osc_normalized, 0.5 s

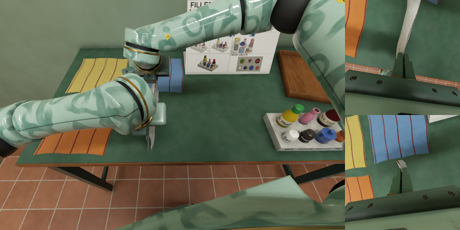R 561 -61 956, 49 -12 -87, -24 -97 0, 2. L 390 -10 956, 41 -11 -91, -25 -97 1, 2. Base. Head -15 56. Camera 149 -18 1326, 54 -14 -83, -26 -97 0

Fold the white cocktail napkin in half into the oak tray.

[0.000, 0.002, 0.023, 0.000, 0.000, 0.000, 1.00, -0.002, 0.002, 0.021, 0.000, 0.000, 0.000, 0.99, 0.000, 0.000, 0.000, 0.000, 0.000]
